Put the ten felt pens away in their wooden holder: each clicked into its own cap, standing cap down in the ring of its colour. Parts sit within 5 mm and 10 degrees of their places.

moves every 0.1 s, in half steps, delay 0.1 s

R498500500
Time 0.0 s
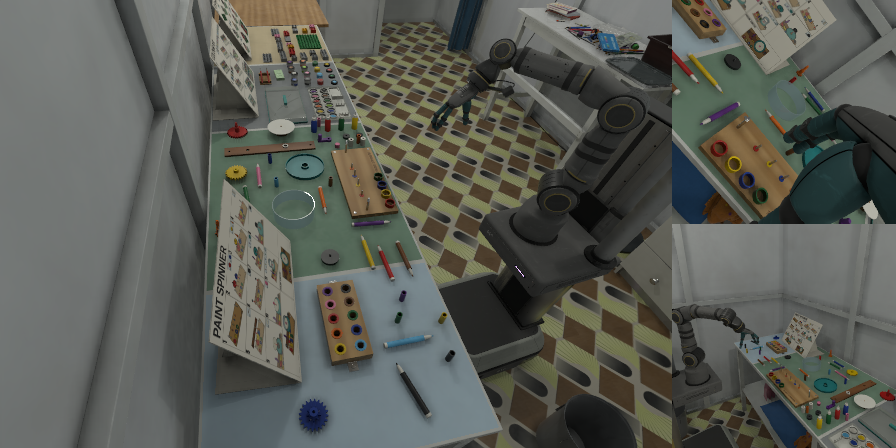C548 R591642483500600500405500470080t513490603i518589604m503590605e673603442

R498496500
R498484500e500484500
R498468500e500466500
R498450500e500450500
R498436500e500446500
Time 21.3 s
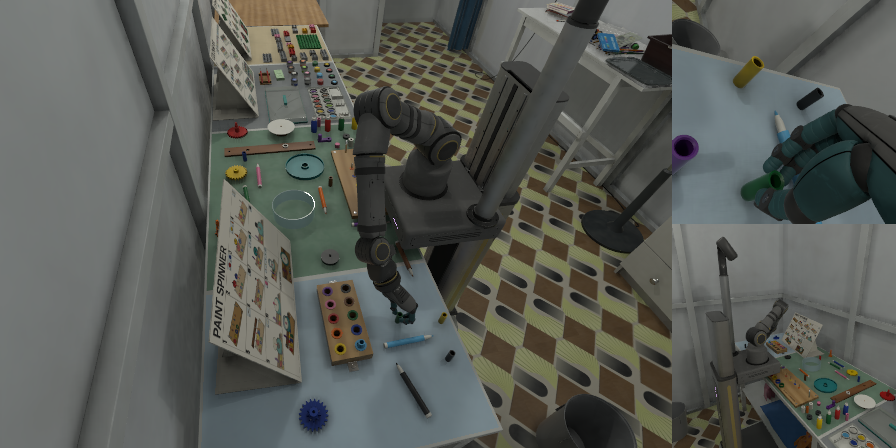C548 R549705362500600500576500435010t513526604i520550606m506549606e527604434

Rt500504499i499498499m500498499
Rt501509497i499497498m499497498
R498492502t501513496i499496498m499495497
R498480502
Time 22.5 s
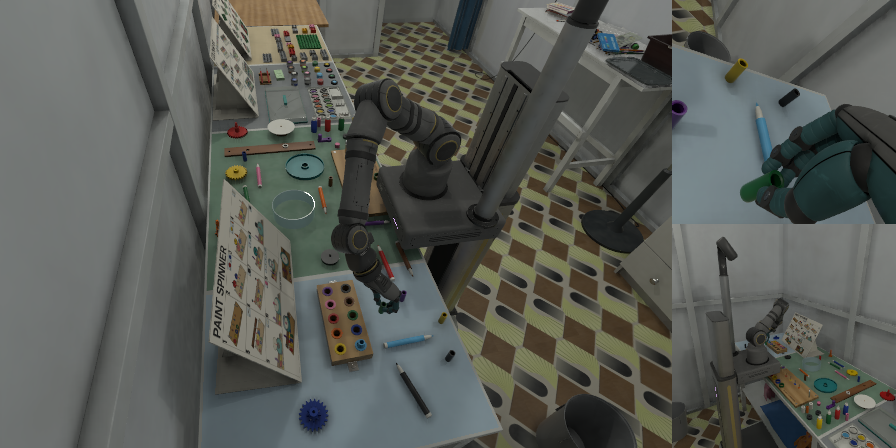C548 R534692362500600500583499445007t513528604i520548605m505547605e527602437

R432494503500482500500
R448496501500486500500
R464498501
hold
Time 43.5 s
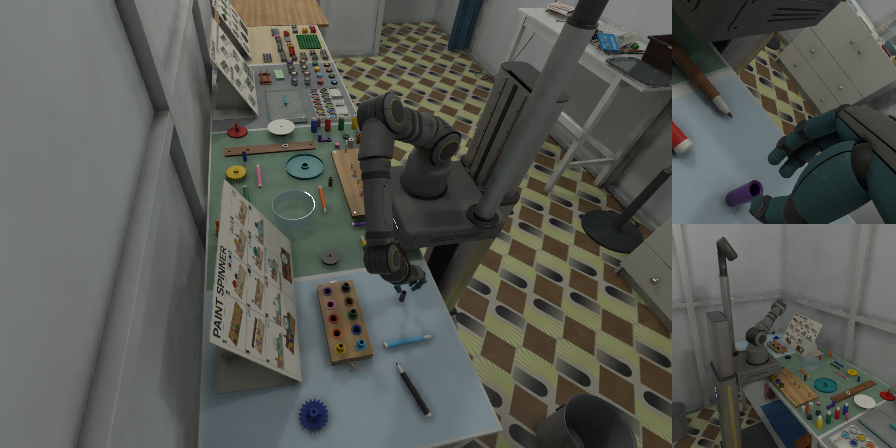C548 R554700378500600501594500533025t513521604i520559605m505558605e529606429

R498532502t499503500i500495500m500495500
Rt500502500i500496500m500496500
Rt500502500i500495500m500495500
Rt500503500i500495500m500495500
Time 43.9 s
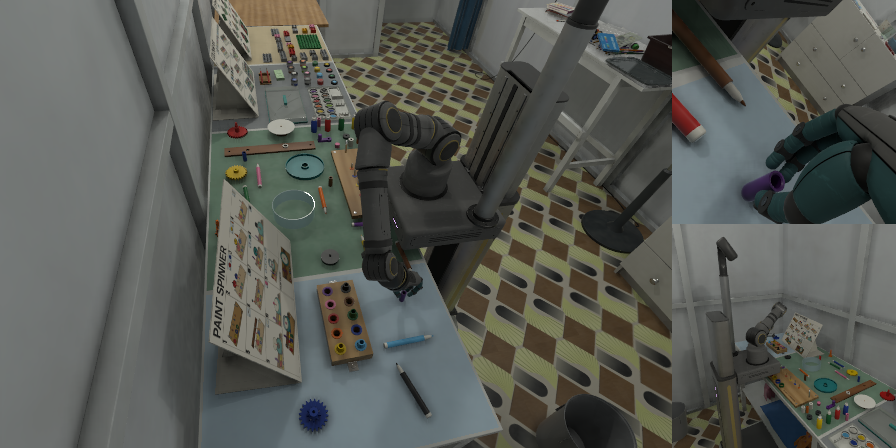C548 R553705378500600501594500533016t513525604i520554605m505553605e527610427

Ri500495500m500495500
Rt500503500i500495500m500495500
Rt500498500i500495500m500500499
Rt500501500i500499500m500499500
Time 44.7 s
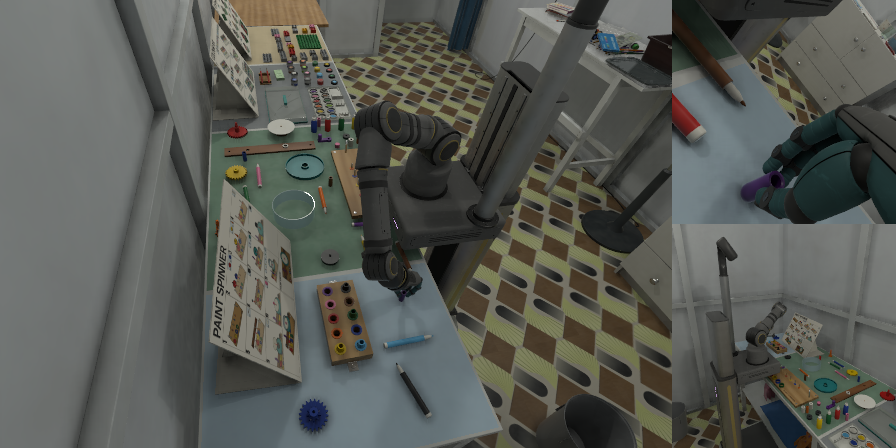C548 R553705378500600501594500533009t513527604i520549605m506548605e527610427

R486438502498502500500t500506498m500496498
R464426503498506500500
R434422503500510500500i499497499
R406430504500514500500t500507498
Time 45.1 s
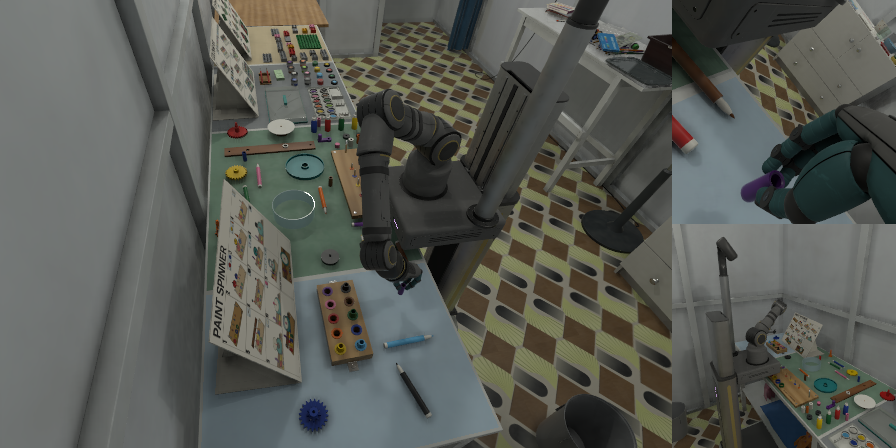C548 R550695378500600500595500531008t513527604i520549605m506548605e528605431

R386444504500516500500t501509497i499496498m499496498
R374462504500518500500t501510497m499495498
R368478505500520500500
R368490505500520500500
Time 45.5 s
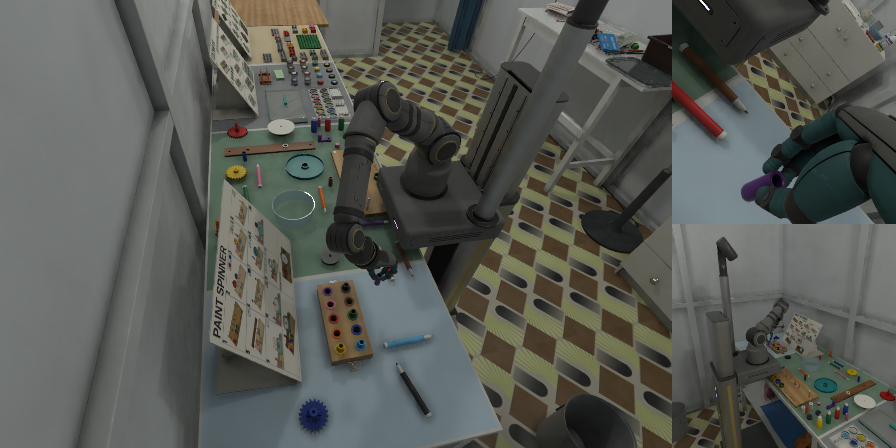C548 R532686378500600500598500522008t513528604i520549605m505548605e527603436

R370500507500520500500i499496499
R384508506500516500500
R402516506500514502500
R428522503500510502500
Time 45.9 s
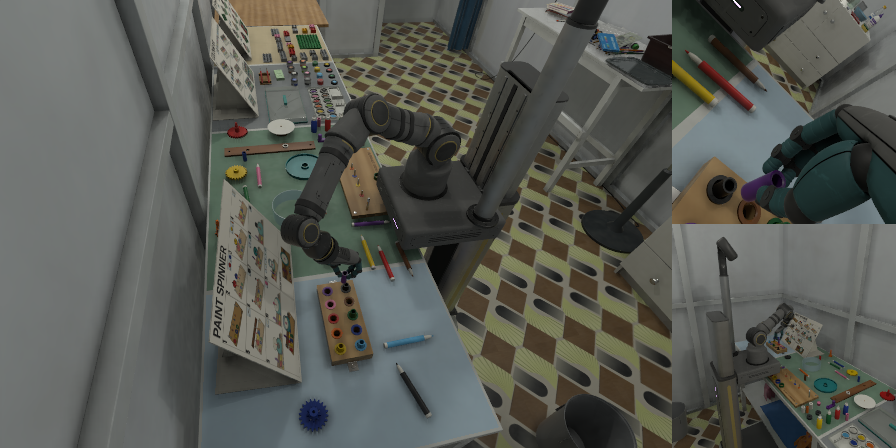C548 R511686379501600500599499511007t513528604i520549605m505548605e522610437

R454528503
R476524502t500507498m500496498
R490516502500502500500t500505498i499497499
hold
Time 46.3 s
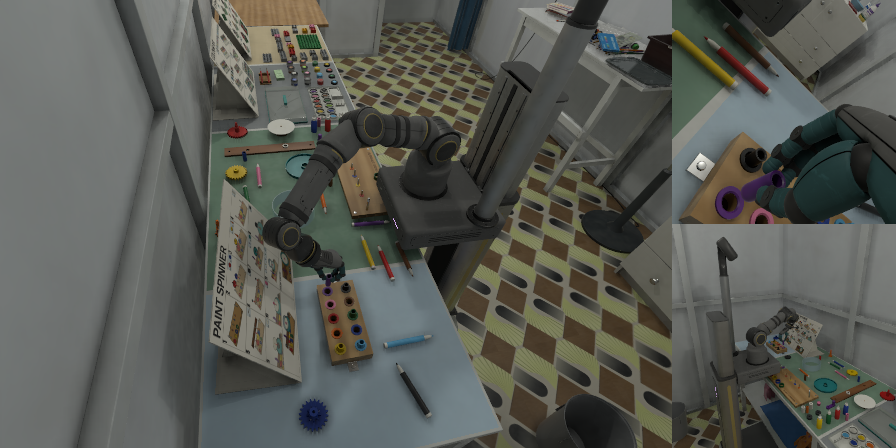C548 R503690379500600500600500508008t513528604i520549605m505548605e519617435

hold
Rt500506499m500497499
hold
R500502500
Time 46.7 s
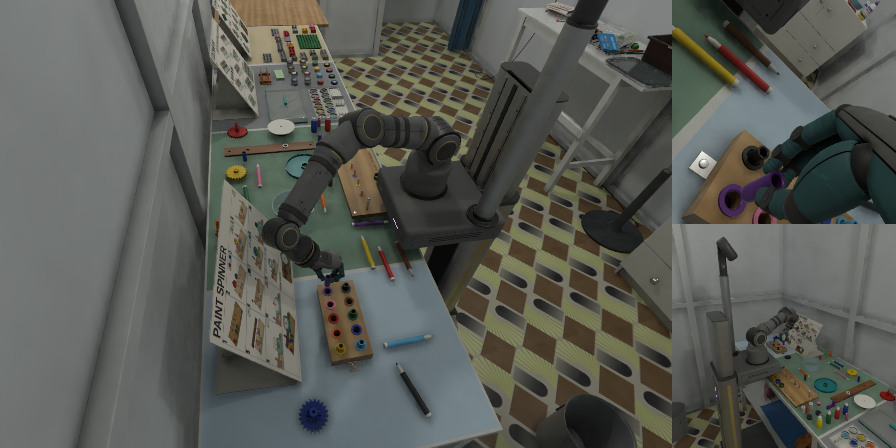C548 R503691379500600500600500507008t513527604i520549605m505548605e519618435

R500518500502500498500
R500536498502500496500
R500544498
R500542500502500498500
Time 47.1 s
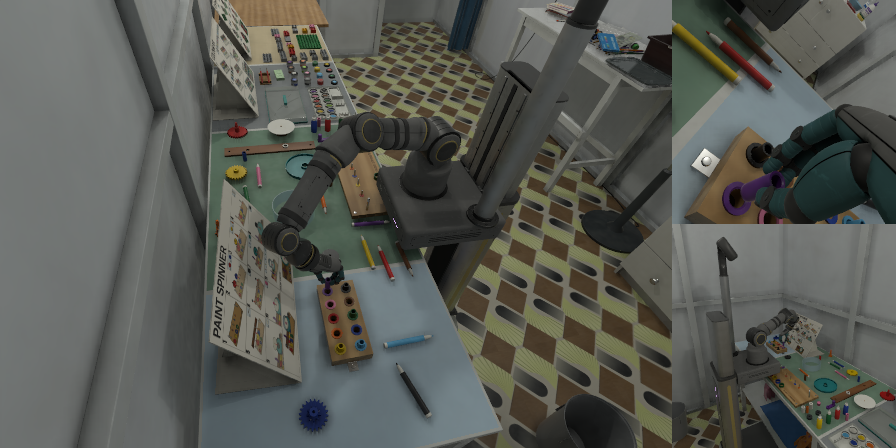C548 R503694379502600501600498507008t513527604i520549605m505548605e519620434

R500538502
R500534502
R500526502
R500516500t500505499i500498500m500497499
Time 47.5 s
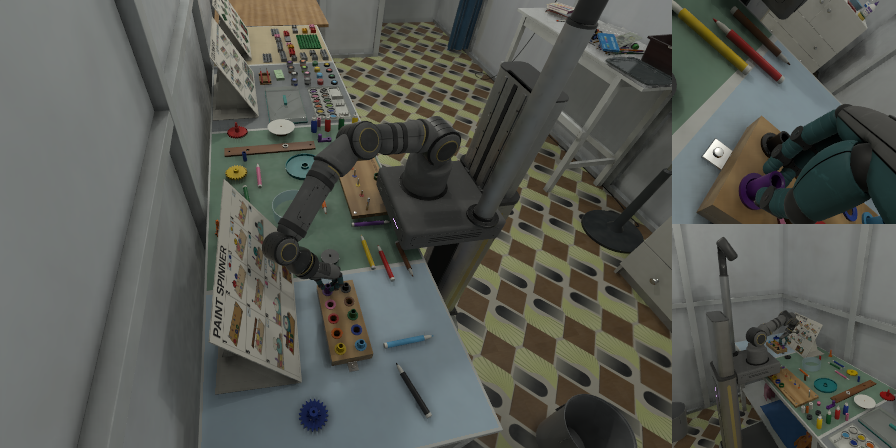C548 R503701379502600502600498507008t513527604i520549605m505548605e518624432

Rt500502500i500499500m500499500
R500502502t500499500i500501500m500501500
Rt500499500m500501500
Rt500498500i500502500m500502500
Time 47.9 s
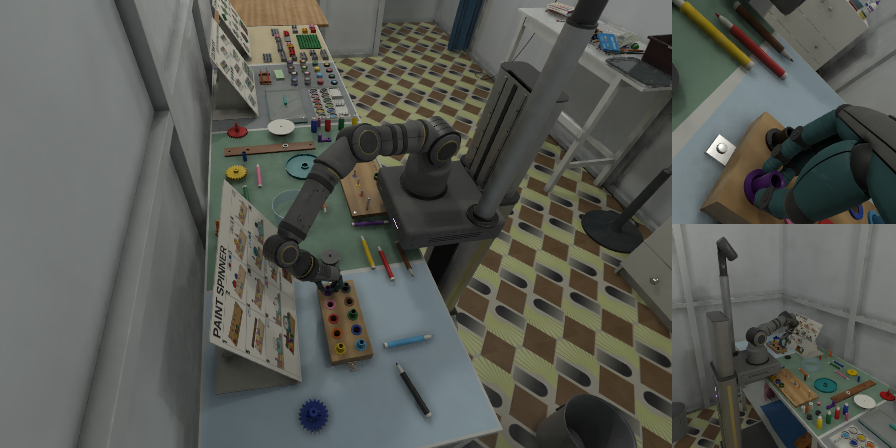C548 R503702379502600502600498507010t513526605i520550605m505549605e518626431

Rt500498500i500503500m500503500
Rt500494500i500507500m500508500
Rt500494500i500508500m500509500
hold
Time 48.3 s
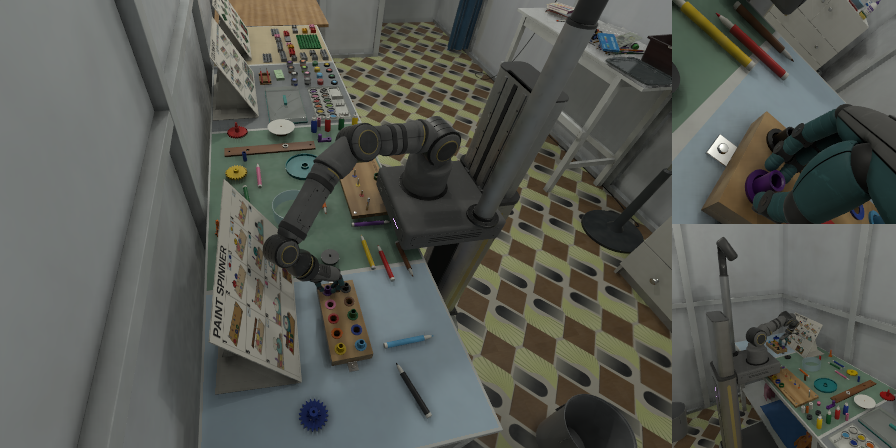C548 R503702379502600502600498507019t513522605i520554605m506554605e518626432

Ri500504500m500504500
hold
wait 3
R500482502
R502464506
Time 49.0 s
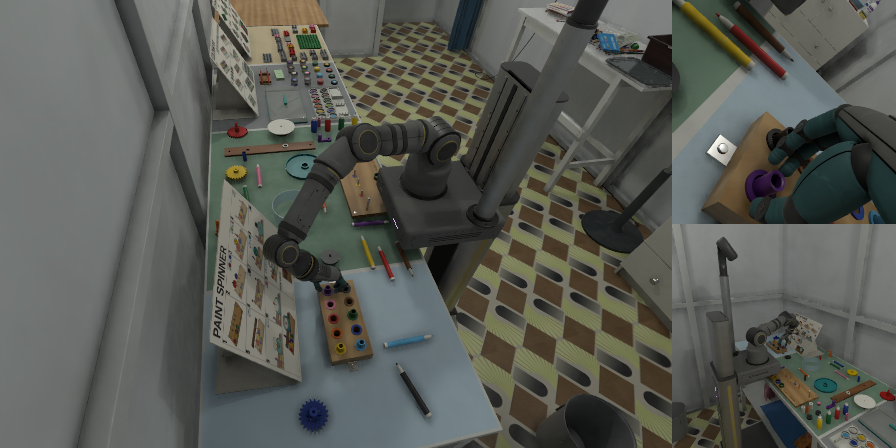C548 R503702379502600502600498507028t513519605i520560605m506560605e518626432

R506442518498506500500
R513430538496512500500
R517432564494520502500
R518442588492528504500
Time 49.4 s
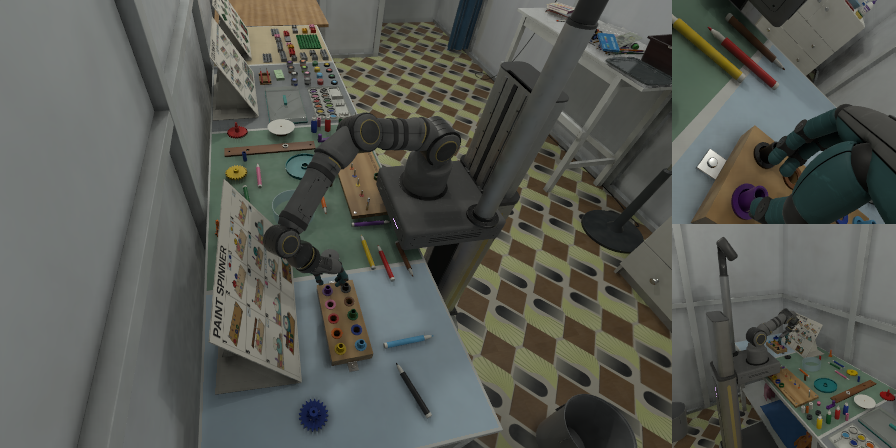C548 R504695381502600501600498504028t513519605i520560605m506560605e518619436

R510456610490536504500
R494466624488542504500
R473478633488546504500
R451488631486548504500
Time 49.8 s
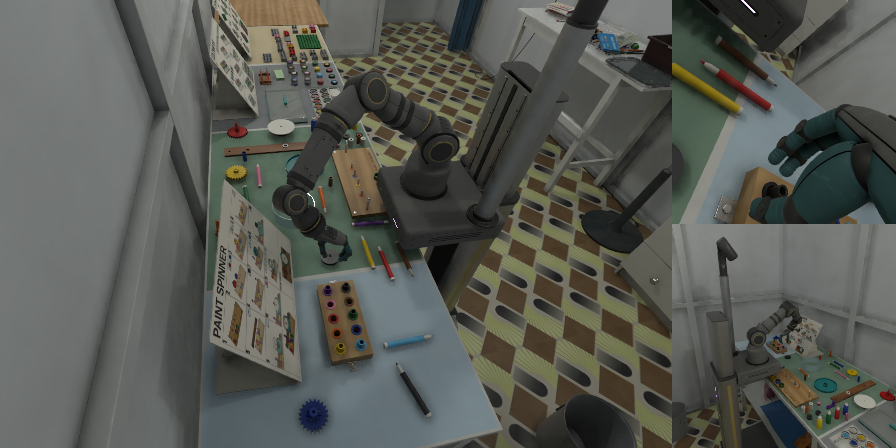C548 R505686397498600495599501486028t513519605i520560605m506560605e522602454

R426496621488546504500
R408500610488544504500e509498562
R394504598490540504500
R386508588490538504500
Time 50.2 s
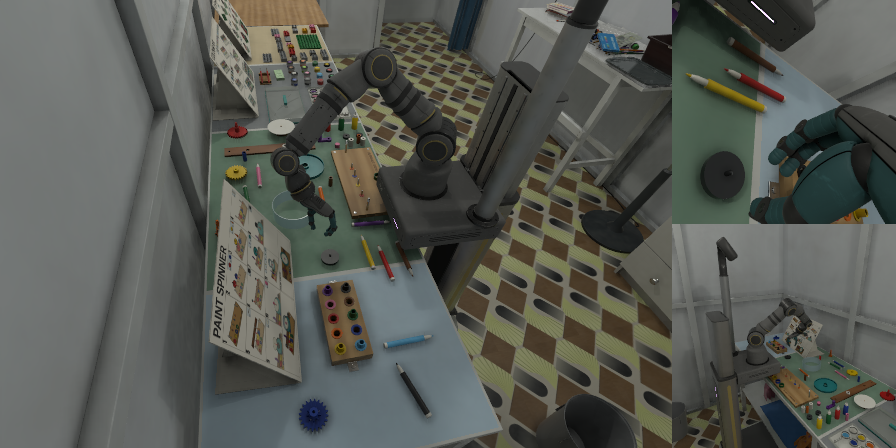C548 R495685417493599489592502460028t513519605i520560605m506560605e527597469

R378512580490534506500
R375514572492532506500
R373516562492530506500
R377518556494528504500
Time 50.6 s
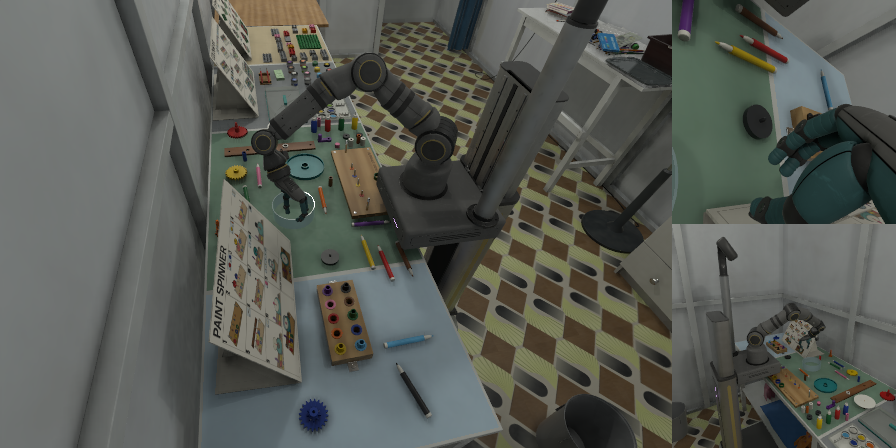C548 R475687431488598485581501442028t513519605i520560605m506560605e522604475

R389518546494524504500
R407520536496520504500
R432522523496514504500
R456524513498508502500
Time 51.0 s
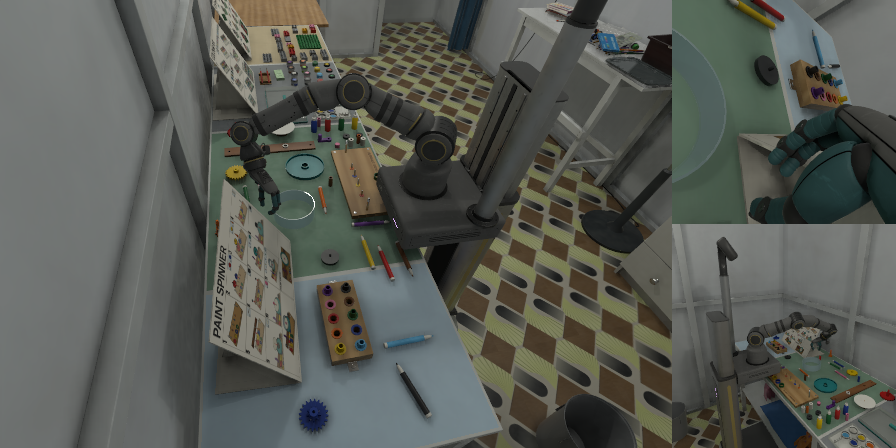C548 R456690440484597483572500430028t513519605i520560605m506560605e515618475

R476518504
hold
hold
hold
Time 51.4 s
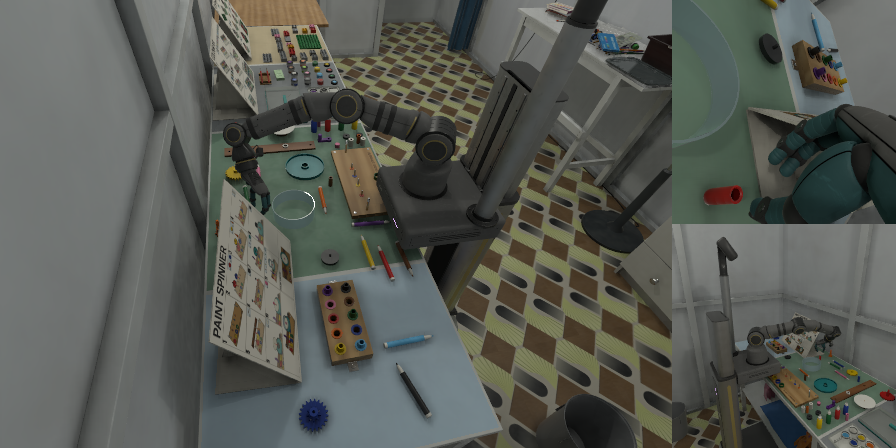C548 R450693441483597483569500428028t513519605i520560605m506560605e512626473

hold
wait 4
R496524496500502500500
R492546494t500502500i500498500m500498500
R492562494t500506499m500498499
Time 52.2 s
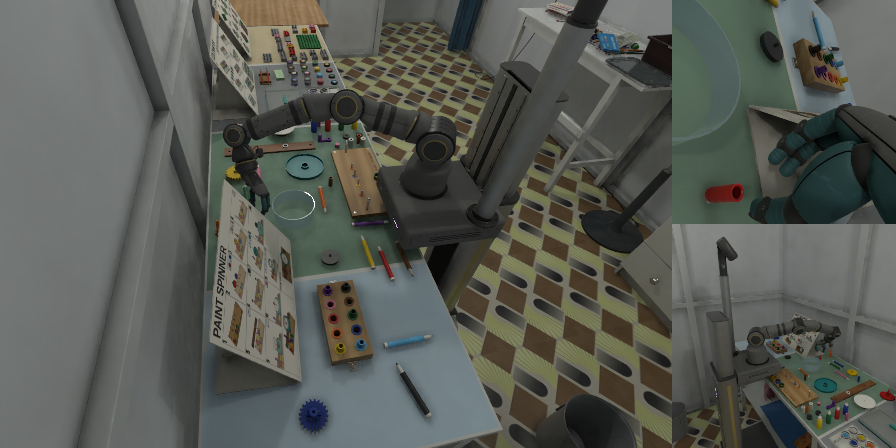C548 R449694441482597483569500428028t513519605i520560605m506560605e512626473

R494558496t500503500m500498500
R498546498t500505500i500495500m500495500
R500532500
R500518500t500504500i500495500m500495500
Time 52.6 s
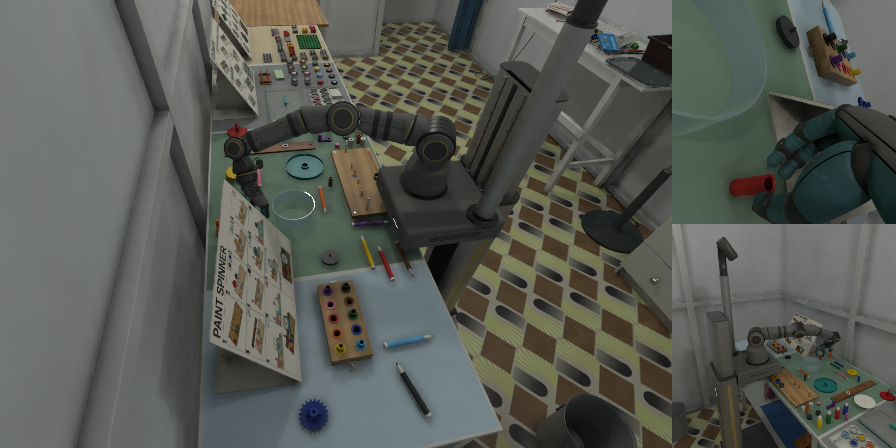C548 R448704440483597483569500427019t513524604i520556605m506556605e511634471

Rt500504500i500495500m500495500
Rt500504500i500495500m500495500
Rt500504500i500495500m500495500
Rt500499500i500498500
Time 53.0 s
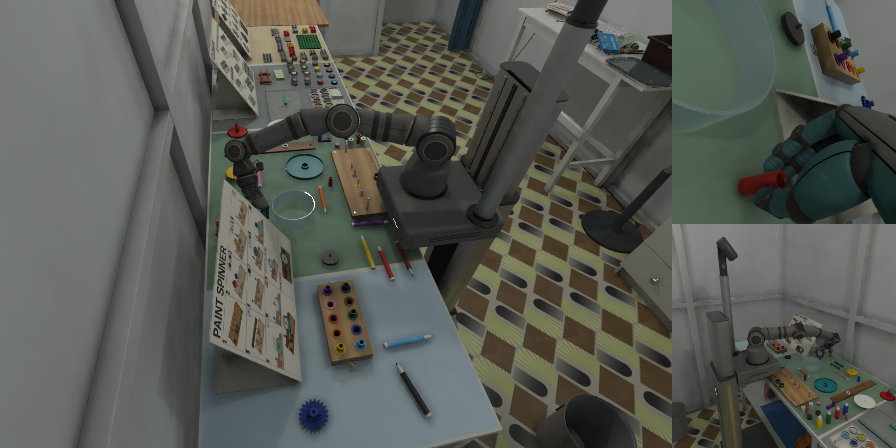C548 R448706440482597483569500427010t513527605i520551606m506550606e510635471

Rt500504499i499498499m500499499
Rt501509497i499497498m500498498
Rt501513496i499496499m499497498
R500490500i499496499m499496498
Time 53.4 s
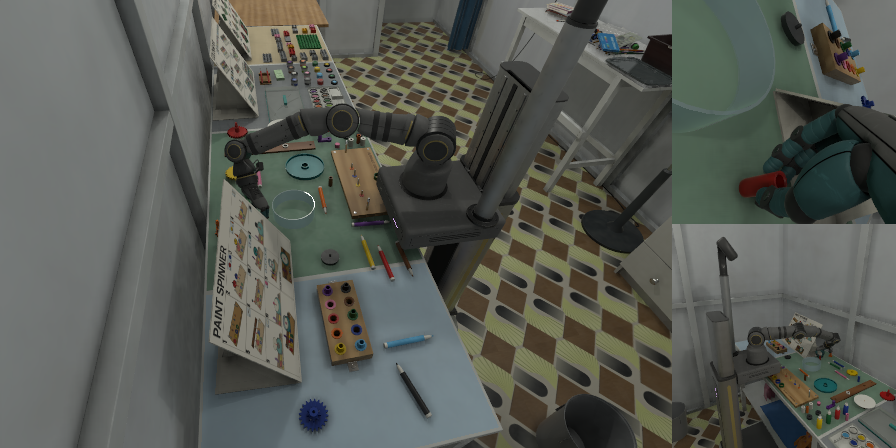C548 R448706440482597483569500427009t513528604i520549605m506549605e510635471

R500474500i499495498m500495498
R506450500t501509497i499494498
R516430496
R534416489500498500500
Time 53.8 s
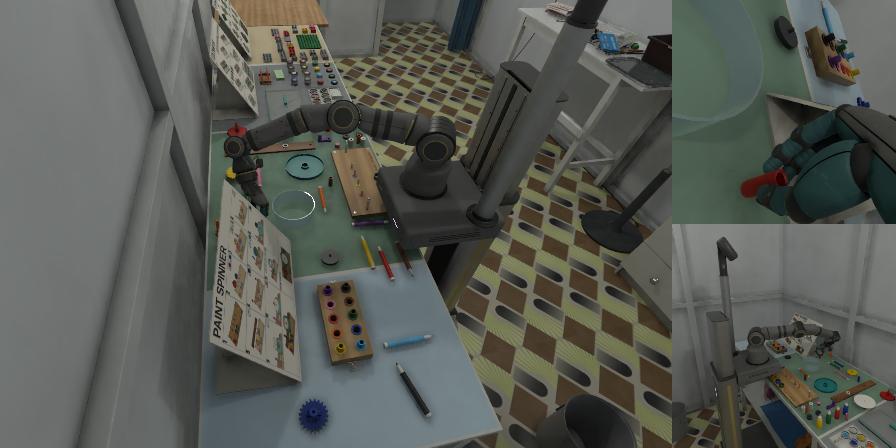C548 R449701440482597483569500427008t513529604i520549605m506550605e511633471

R556416481500494500500
R577422472500492500500
R597430464500490500500
R609440458500488498500
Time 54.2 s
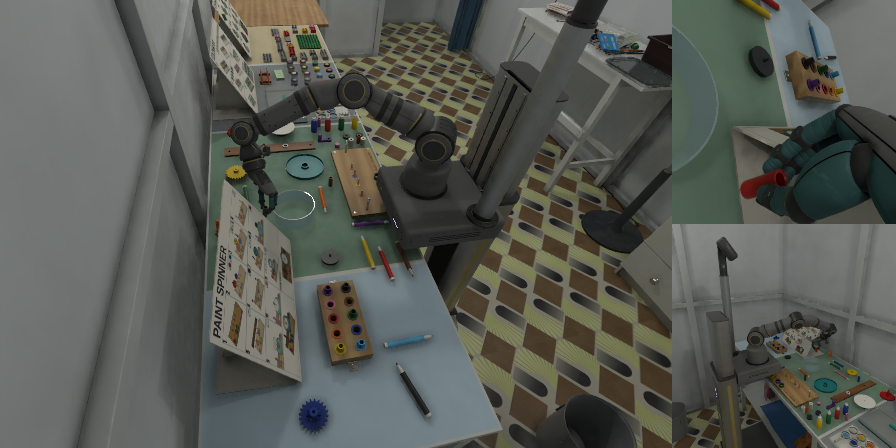C548 R458687437482597483571501429008t513529604i520549605m506549605e516616476

R619448452500488498500
R623456444500486498500
R625462438500484498500
R623466430500484498500
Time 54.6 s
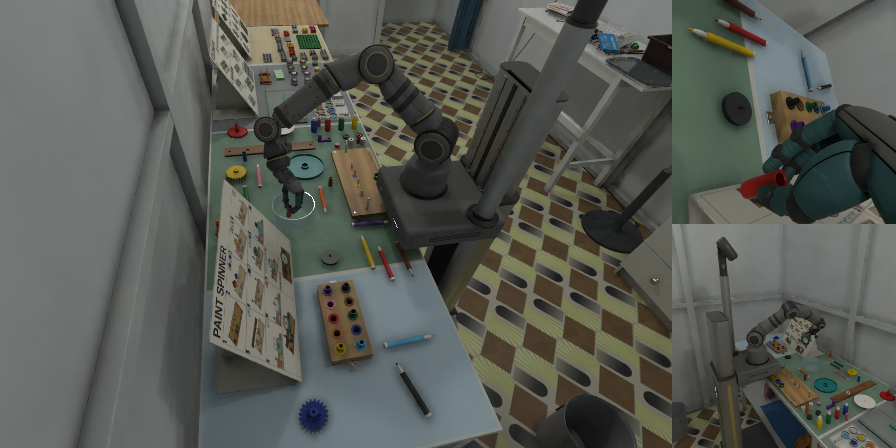C548 R478679428483597482575501434008t513529604i520549605m506549605e527599477

R619470424498482498500
R612476416498482498500
R606480408498480498500
R596484398500480498500
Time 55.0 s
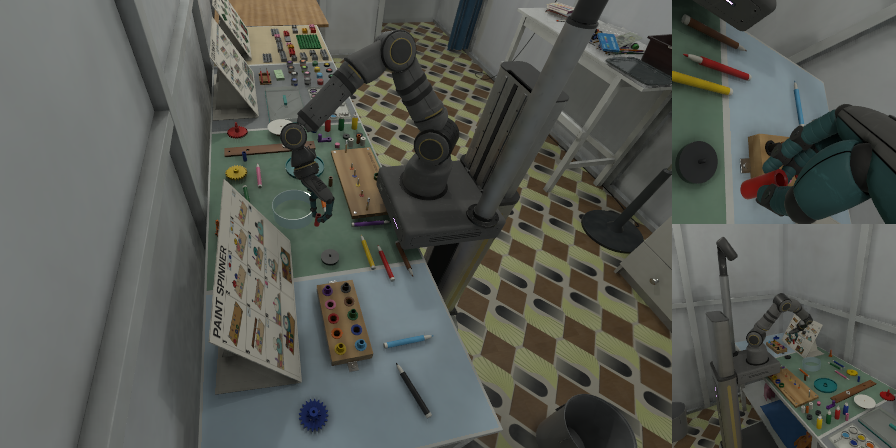C548 R498674415485597480581501442008t513529604i520549605m506549605e538588473

R586488386500478498500
R568496377500476500500
R549502369498476500500
R523510364498476500500
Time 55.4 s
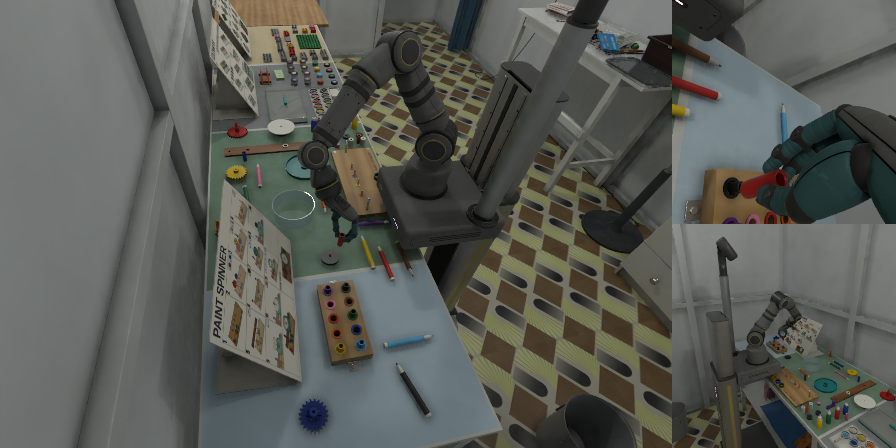C548 R511672396488597479588501453008t513529604i520549605m506549605e539586466

R501518362498478498500
R481530366498478500500
R468544375500482500500
R462556397500484502500
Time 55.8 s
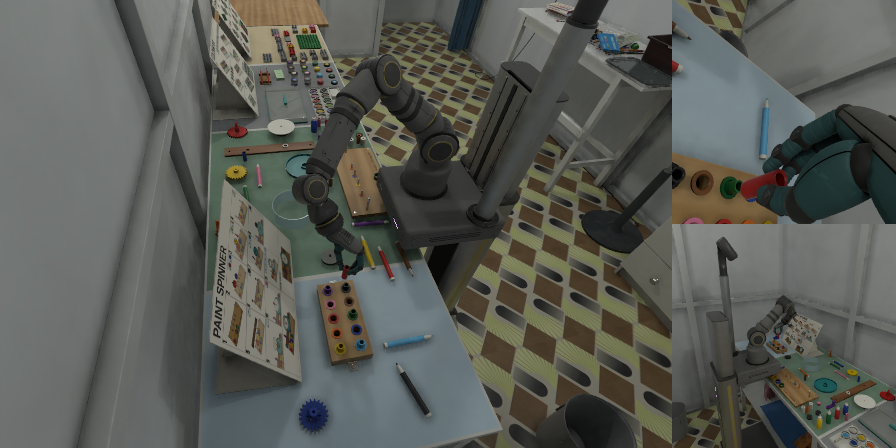C548 R512676373492597477594500465008t513529604i520549605m506549605e528595453

R467566425
R475566456498494502500
R486558480
R492540494
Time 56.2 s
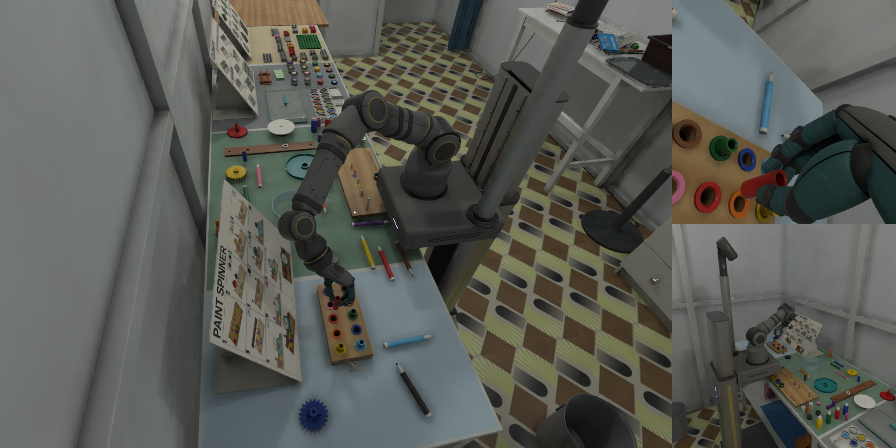C548 R507686360493597477596500471008t513529604i520549605m506549605e521610439

hold
hold
R498500502500500500500
hold
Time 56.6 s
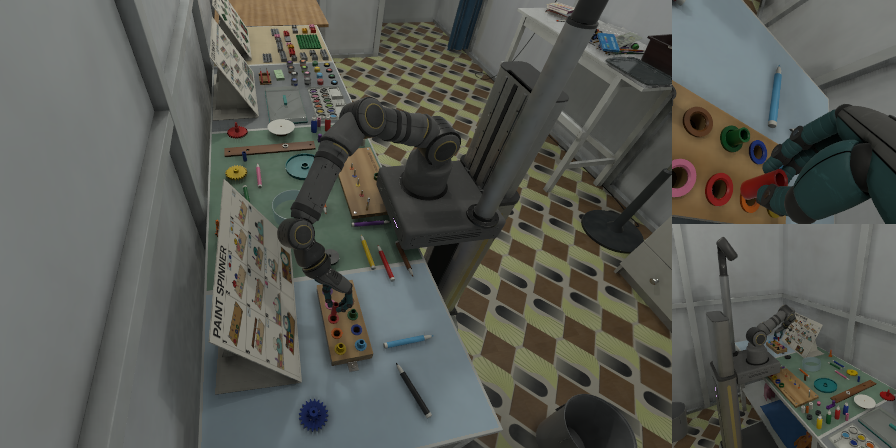C548 R507690360493597477596500471008t513529604i520549605m506549605e520613438

hold
R498508502508500494500
R498518500516500488500
R496530498520500486500
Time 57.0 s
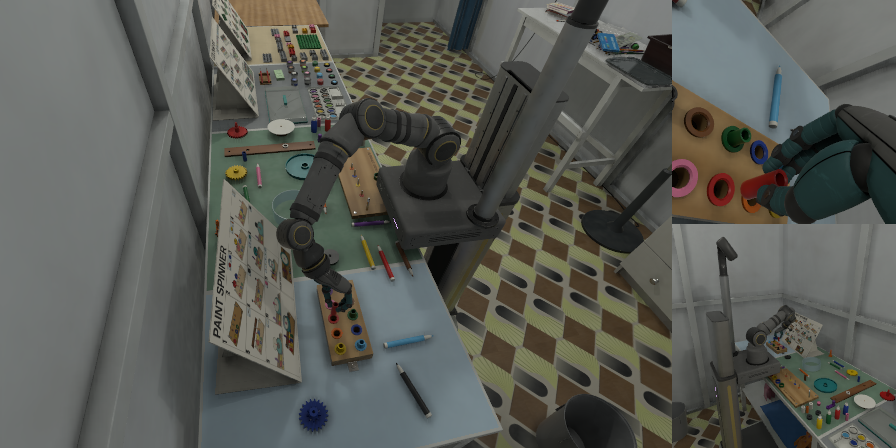C548 R507691360494598479596499471008t513529604i520549605m506549605e520614437

R496536498518500488500
R498538500
R498538502
R500536502
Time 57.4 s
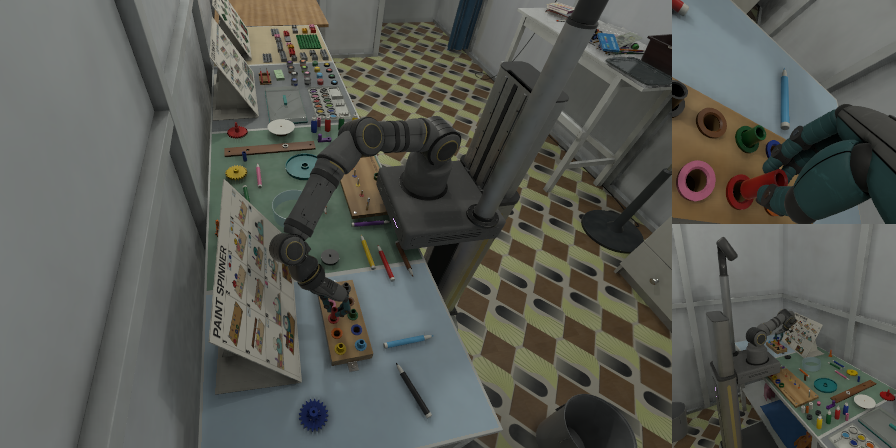C548 R506697360501599488596496471008t513529604i520549605m506549605e519622431

R500534502
R500526502
R500516502500500500500t500507498i499496499m499496499
Rt500502500i500499500m500499500
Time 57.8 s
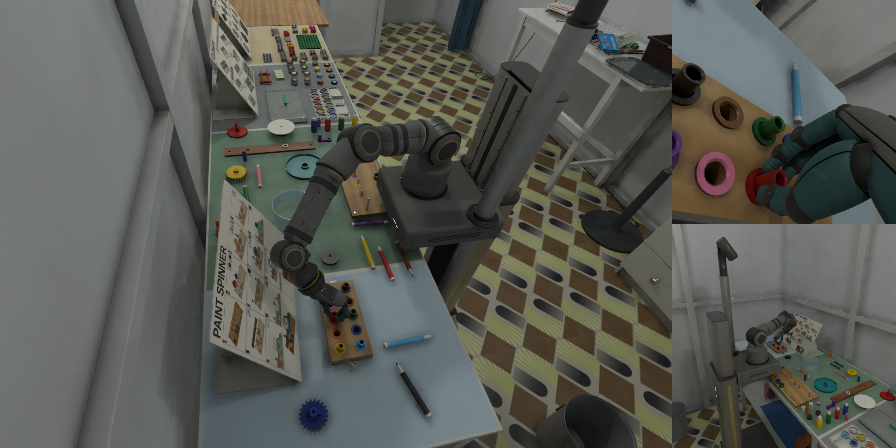C548 R506703360501599488596496471008t513529604i520549605m506549605e519625430

Rt500499500i500501500m500501500
Rt500499500i500501500
Rt500499500i500502500m500502500
Rt500498500i500503500m500503500
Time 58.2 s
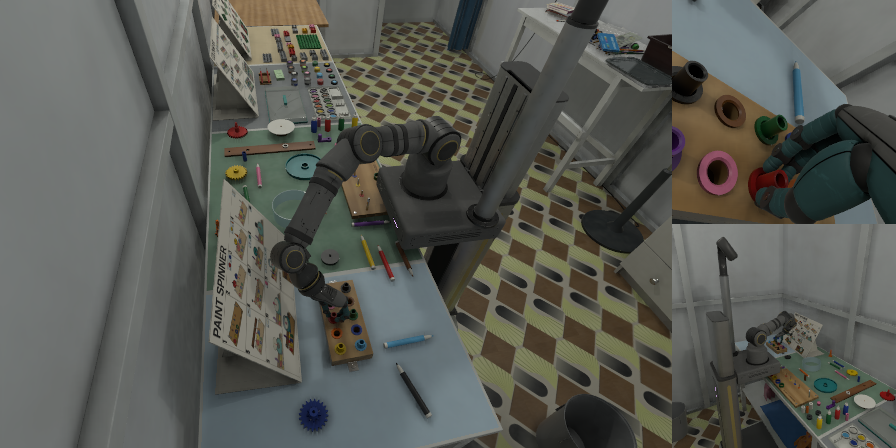C548 R506703360501599488596496471011t513527604i520551606m506551605e518626430

Rt500494500i500507500m500507500
Rt500492500i500508500m500508500
Rt500494500
hold
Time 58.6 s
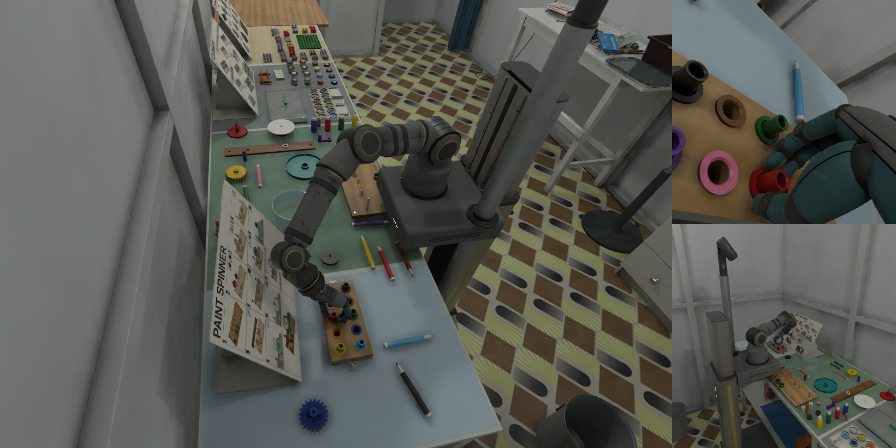C548 R506703360501599488596496471024t512521605i520558606m506558605e518626430

hold
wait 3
R498484506500502500500
R498470514500504500500
R499460536500512498500
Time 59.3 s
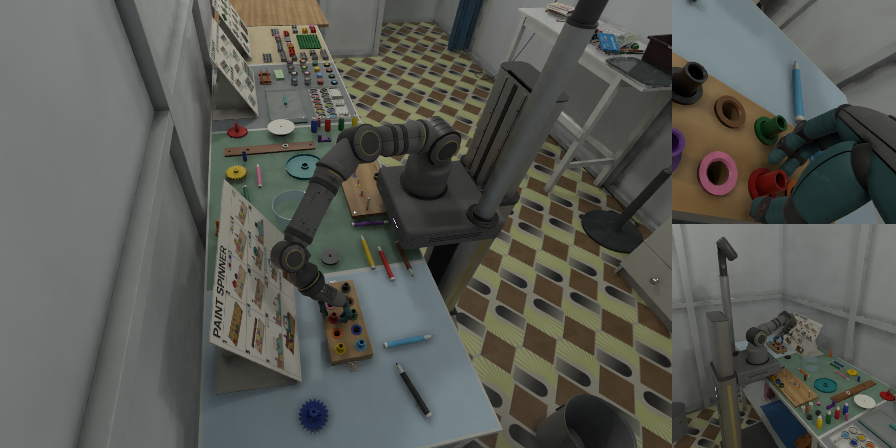C548 R506702360501599488596496471028t512519604i520560606m506560605e518625430

R499460562502520498500
R500466594502528498500
R500470616502534498500
R501478630502540498500
